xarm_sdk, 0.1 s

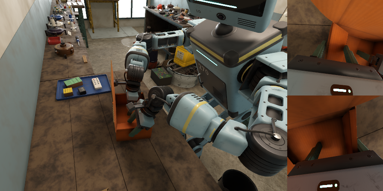R 559 0 17, 14 -3 -99, -12 -99 2, 90. L 586 172 63, 46 -15 -88, -13 -99 10, 58. Base. Camera 688 560 574, -27 -72 -64, -95 29 7
right.set_servo_cartesian([559.3, -0.1, 16.7, 179.1, -7.9, -6.7])
right.set_gripper_position(695)
left.set_servo_cartesian([585.8, 171.8, 62.5, 173.6, -28.3, -4.4])
left.set_gripper_position(448)
base.move(0.0, 0.0, 0.0)

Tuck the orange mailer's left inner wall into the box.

right.set_servo_cartesian([559.4, -0.9, 12.4, 178.3, -7.9, -6.6])
right.set_gripper_position(696)
left.set_servo_cartesian([586.3, 174.6, 52.1, 180.0, -33.9, -6.9])
left.set_gripper_position(436)
base.move(0.1, 0.0, 0.0)
